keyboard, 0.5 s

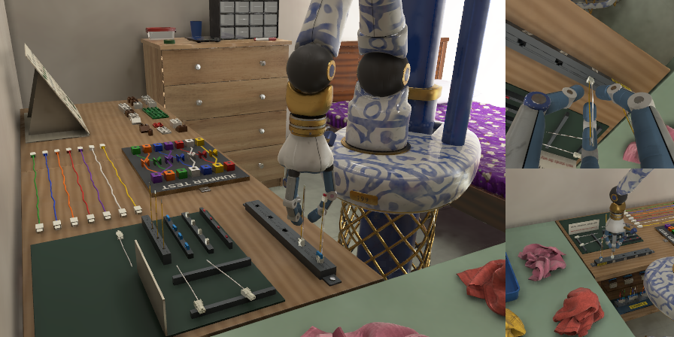R 90 354 711, 0 100 0, 43 0 -90, 17, tips 0 -17 147, 14 9 146, -14 8 147. Camera 430, 0 36 93, 100 -1 0

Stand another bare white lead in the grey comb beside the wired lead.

> a25 r51 s23 k4 e9 l8 x6 thumb 0 3 -1 index -3 -2 -1 middle 3 -2 -1
